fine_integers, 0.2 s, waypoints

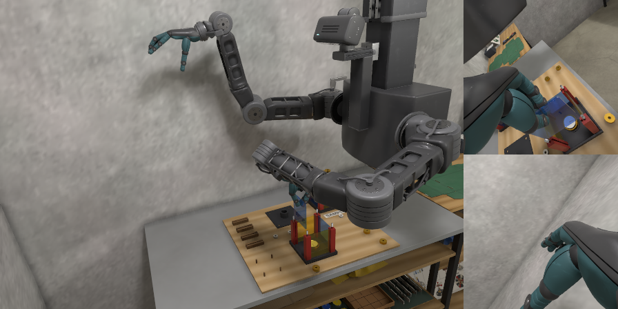R 666 -286 709, 59 -5 -81, 80 -7 59, 96, tips 15 -12 123, 21 106 124, 4 106 125, -13 107 122. L 347 29 223, 0 -3 -100, 100 -5 0, 0, tips 15 -40 124, 24 -53 125, 7 -53 125, -10 -43 55. Base. Camera 808 879 830, -25 -88 -39, -94 31 -10
66602,-28592,70899,19223,17675,5754,9600,1494,-1205,12306,2112,10566,12424,394,10634,12532,-1255,10670,12162,34730,2928,22268,22598,21481,-348,0,1515,-3956,12407,2396,-5321,12495,662,-5266,12487,-986,-4287,5546,0,0,0

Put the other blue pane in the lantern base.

66606,-28610,70915,19219,17672,5750,9600,1492,-1200,12307,2112,10562,12425,393,10631,12533,-1256,10666,12164,34679,2886,21036,22453,21496,-527,0,1615,-5273,11937,2233,-4674,12233,617,-4742,12287,-984,-4291,5538,-16,-1,0
